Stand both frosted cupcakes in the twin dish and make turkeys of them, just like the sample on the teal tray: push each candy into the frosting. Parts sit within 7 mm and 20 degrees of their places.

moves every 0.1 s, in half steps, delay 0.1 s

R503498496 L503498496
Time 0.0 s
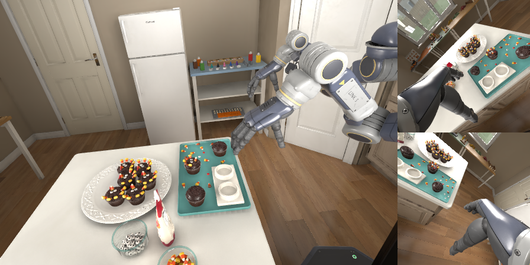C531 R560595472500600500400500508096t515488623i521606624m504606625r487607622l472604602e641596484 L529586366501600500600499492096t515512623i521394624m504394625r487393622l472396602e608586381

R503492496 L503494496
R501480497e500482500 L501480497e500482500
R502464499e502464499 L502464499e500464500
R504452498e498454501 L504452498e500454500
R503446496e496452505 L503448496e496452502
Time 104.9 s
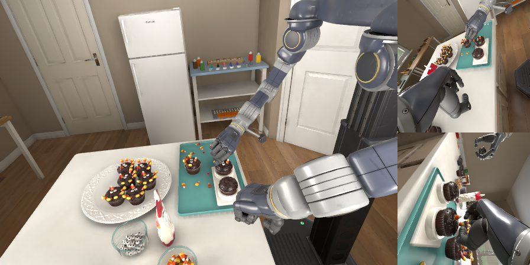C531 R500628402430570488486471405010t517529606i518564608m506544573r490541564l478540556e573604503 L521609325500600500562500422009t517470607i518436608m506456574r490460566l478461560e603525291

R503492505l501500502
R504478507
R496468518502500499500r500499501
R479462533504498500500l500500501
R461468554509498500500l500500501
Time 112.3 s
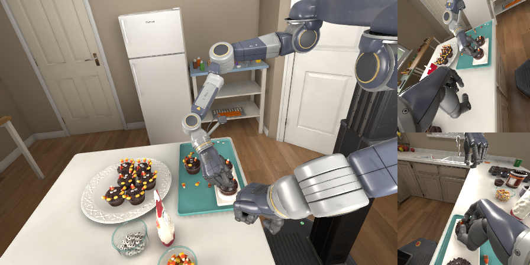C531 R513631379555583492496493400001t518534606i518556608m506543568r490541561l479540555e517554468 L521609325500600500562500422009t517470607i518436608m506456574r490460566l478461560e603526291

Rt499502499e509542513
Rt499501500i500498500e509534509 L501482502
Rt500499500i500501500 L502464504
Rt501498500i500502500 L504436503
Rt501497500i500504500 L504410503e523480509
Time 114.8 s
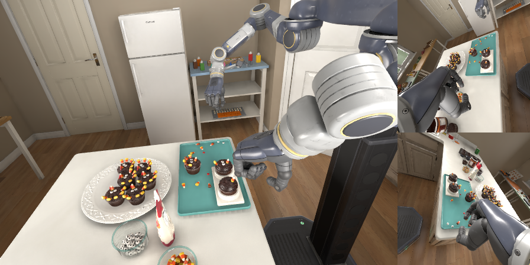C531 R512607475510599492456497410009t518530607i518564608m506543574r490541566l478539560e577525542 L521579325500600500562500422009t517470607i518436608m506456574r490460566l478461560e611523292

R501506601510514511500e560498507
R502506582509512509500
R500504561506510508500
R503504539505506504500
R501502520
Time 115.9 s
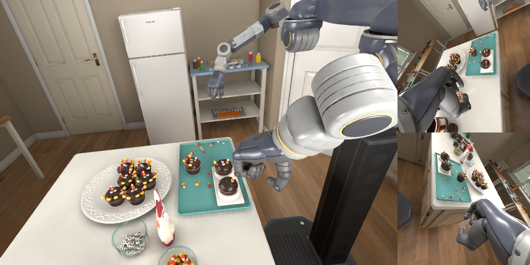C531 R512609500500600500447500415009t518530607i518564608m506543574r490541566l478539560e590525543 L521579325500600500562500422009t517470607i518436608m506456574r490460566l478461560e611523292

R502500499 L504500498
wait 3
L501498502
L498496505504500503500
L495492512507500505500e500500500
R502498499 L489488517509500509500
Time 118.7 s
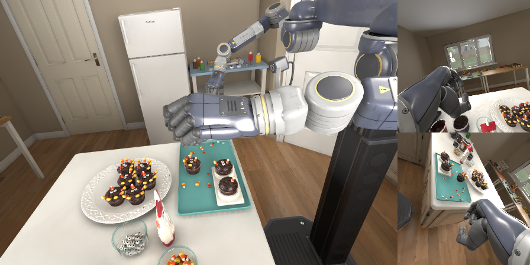C531 R512609500500600500447500415009t518530607i518564608m506543574r490541566l478539560e590525543 L485555332436569535577555532009t517470607i518436608m506456574r490460566l478461560e608536290

L498538517527492466500e461548495
L507542519523498458500e462550497
L524544533523508454500e464552501
L536538535514518457500e468544503
L540532511488526472500e482534505
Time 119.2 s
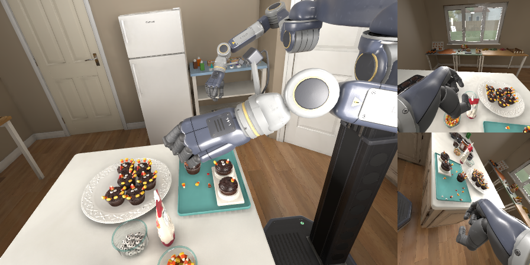C531 R511609500500600500447500415009t518530607i518564608m506543574r490541566l478539560e590525543 L488566339463577552590515541009t517470607i518436608m506456574r490460566l478461560e599549290

L537528485468534485500e497528504
L536524474463536490500e496522505
L538522473464538492500e496518505
L539520475467542493500e502522504
L539516480470542495500e500520504
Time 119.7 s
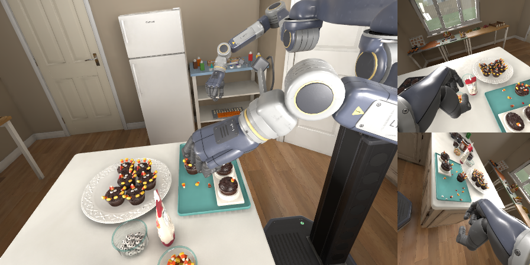C531 R512609500500600500447500415009t518530607i518564608m506543574r490541566l478539560e590525543 L499574335489593535599508507009t517470607i518436608m506456574r490460566l478461560e599556291

L540514481473542496500e500518504
L539510484478544496500e497518504
L537508485481544499500e500518504
L536508486482542500500e500516504
L534506487485540501500e500514504
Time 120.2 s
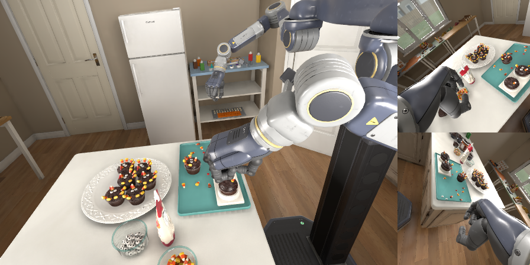C531 R512609500500600500447500415009t518530607i518564608m506543574r490541566l478539560e590525543 L509578330502599516594503466009t517470607i518436608m506456574r490460566l478461560e600561292

L532504488488538502500e497510504
L530502489488536504500e502512504
L527502491490534503500e497512504
L523500492493530504500e497510504
L520500494495526503500e496506502
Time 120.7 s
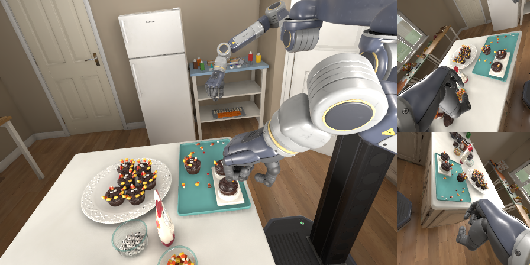C531 R512609500500600500447500415009t518530607i518564608m506543574r490541566l478539560e590525543 L517579326503600504577500436009t517470607i518436608m506456574r490460566l478461560e600565293

L518500495495524503500e498506501
L516500496497520504500e499506503
L513500495497514504500e499506503
L510498497499510503500
L506498499498508501500
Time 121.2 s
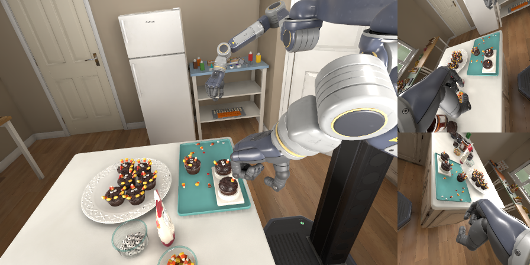C531 R512609500500600500447500415009t518530607i518564608m506543574r490541566l478539560e590525543 L520579325500600500564500423009t517470607i518436608m506456574r490460566l478461560e600566294

hold
L503500501
hold
hold
L501500502
L499506516500498500500
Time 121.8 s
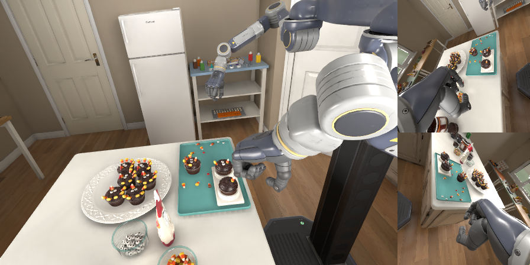C531 R512609500500600500447500415009t518530607i518564608m506543574r490541566l478539560e590525543 L521579325500600500562500422009t517470607i518436608m506456574r490460566l478461560e600566294

L493516535500496500500
L488526558500494500500
L482536577501492502500
L478544595501490502500e472524510
L476548605500488500500e461520511
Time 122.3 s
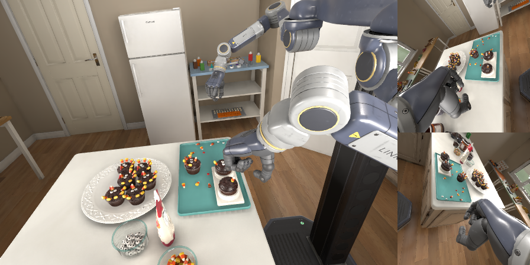C531 R511609500500600500447500415009t518530607i518564608m506543574r490541566l478539560e590525543 L516587342500600500567500426009t517470607i518436608m506456574r490460566l478461560e595572296

L474552610500488500500e448522516
L473552613501488502500e439526521
L473552613503488501500e430526525
L472552611503488501500
L472554611501488502500
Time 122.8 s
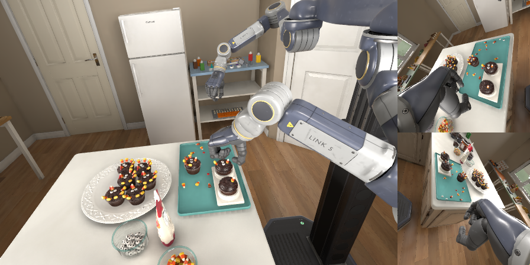C531 R511609500500600500447500415009t518530607i518564608m506543574r490541566l478539560e590525543 L508602372501600500575500434009t517470607i518436608m506456574r490460566l478461560e577578302

L472554611501488502500
L472554611501488502500
L474556610500488500500e424526571
L474556610500488500500e428522578
L472558610501488502500e434522586
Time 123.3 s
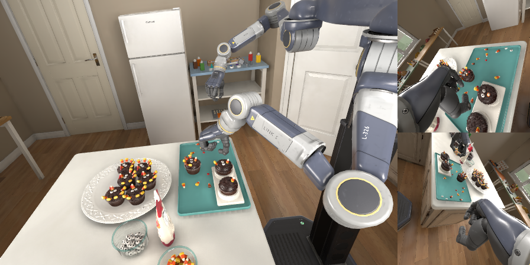C531 R511609500500600500447500415009t518530607i518564608m506543574r490541566l478539560e590525543 L500617403501600500582499442009t517470607i518436608m506456574r490460566l478461560e556585320

L472558610501488502500e442520591
L472558607501488502500e448516595
L473560604499488503500e456512597
L474562597501488502500e464508595
L478560579500490500500e476504583
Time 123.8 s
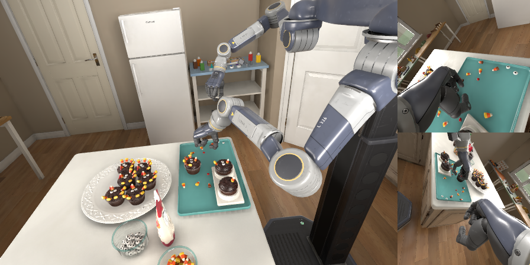C531 R511609500500600500447500415009t518530607i518564608m506543574r490541566l478539560e590525543 L492633432500600500587500451009t517470607i518436608m506456574r490460566l478461560e542589345

L483554558501492502500e487504566
L490542532501494502500
L496530509
L499516498
hold
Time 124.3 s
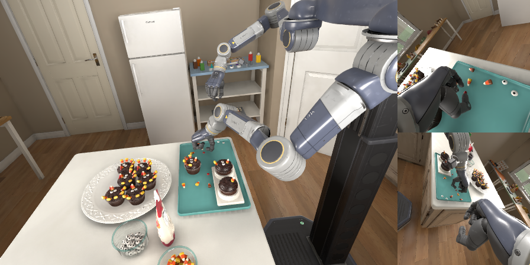C531 R512609500500600500447500415009t518530607i518564608m506543574r490541566l478539560e590525543 L490644441500600500589500455009t517470607i518436608m506456574r490460566l478461560e541590355

L501500497
hold
hold
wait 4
L500498496
hold
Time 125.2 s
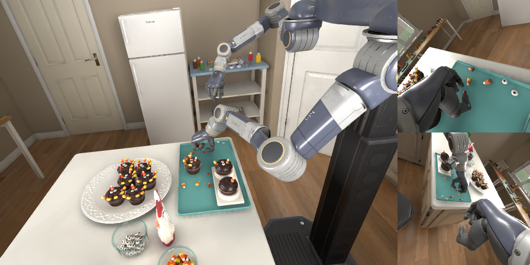C531 R511609500500600500447500415009t518530607i518564608m506543574r490541566l478539560e590525543 L490644441500600500589500455009t517470607i518436608m506456574r490460566l478461560e541590355

hold
hold
L502494495
L500490491
L500498491
L502508495
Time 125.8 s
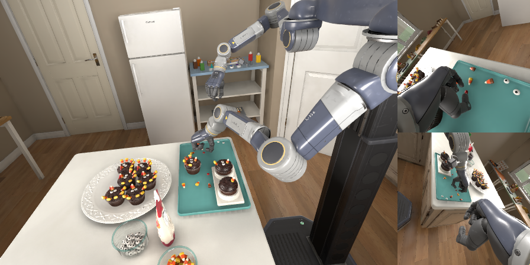C531 R511609500500600500447500415009t518530607i518564608m506543574r490541566l478539560e590525543 L489643440500600500589500455009t517470607i518436608m506456574r490460566l478461560e542590354

hold
L502502499
hold
hold
hold
L500506500t500495500i500505500
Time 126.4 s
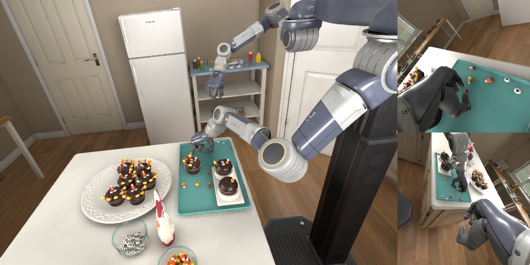C531 R511609500500600500447500415009t518530607i518564608m506543574r490541566l478539560e590525543 L489644440500600500589500455009t517470607i518436608m506456574r490460566l478461560e542591354

L500514504
Li501505500
Li501505500
Lt500499500i501505500
L503500496t500499500i500505500
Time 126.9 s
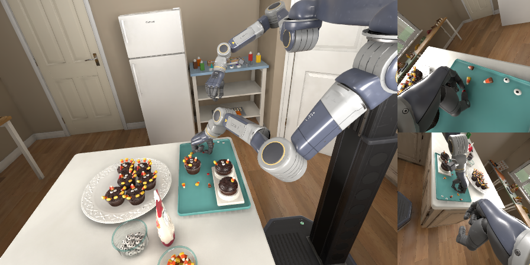C531 R511609500500600500447500415009t518530607i518564608m506543574r490541566l478539560e590525543 L489646441500600500589500455000t518465607i519443608m506456574r490460566l478461560e542591355

Lt500501500i500501500
Lt500499498i500502498m500500499r500500499l501500499
L502496499m500500497r500500497l501500497
L502492499t500497499i500503499
L502486499m500500497r500500497
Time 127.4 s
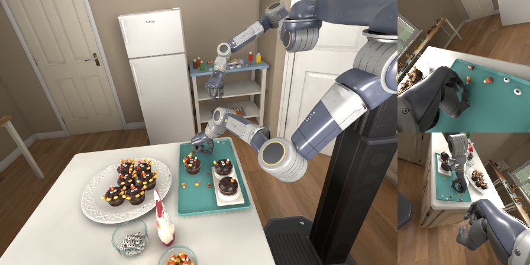C531 R511609500500600500447500415009t518530607i518564608m506543574r490541566l478539560e590525543 L489646441500600500589500455000t517465606i519444608m506456572r490460564l479461557e542591355

L501482497m500500497r500499498l500499498
Li501503498r500499498
hold
L504498498
hold
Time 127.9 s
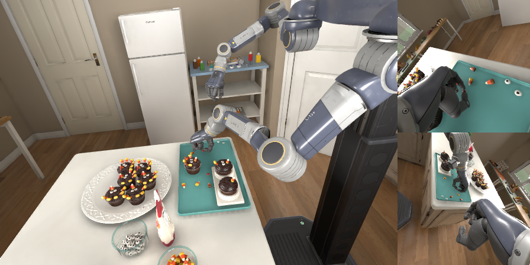C531 R511609500500600500447500415009t518530607i518564608m506543574r490541566l478539560e590525543 L489643440500600500589500455000t517466607i519444608m506456569r490459561l479460555e542590354

L504496498
L505480493
L511462483498500501500e493490483
L527452461497502504500e505496461
L545450438497502504500e520504440
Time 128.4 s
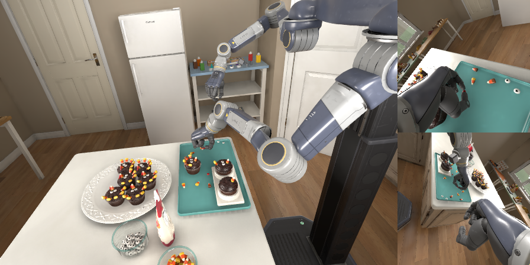C531 R511609500500600500447500415009t518530607i518564608m506543574r490541566l478539560e590525543 L491637437499600499589501454000t517466607i519444608m506456569r490459561l479460555e542590350

L561450414496502505500e539512423
L570456400494502505500e555514415
L570468400496504505500e563512417
L562482411495504503500e565508425
L543504432495502503500e555504446
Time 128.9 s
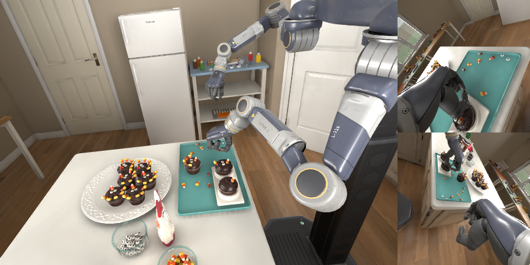C531 R512609500500600500447500415009t518530607i518564608m506543574r490541566l478539560e590525543 L508627413494600496588503452000t517466607i519444608m506456569r490459561l479460555e557593328

L524522456
L511528478
L503522492
L501512497
hold
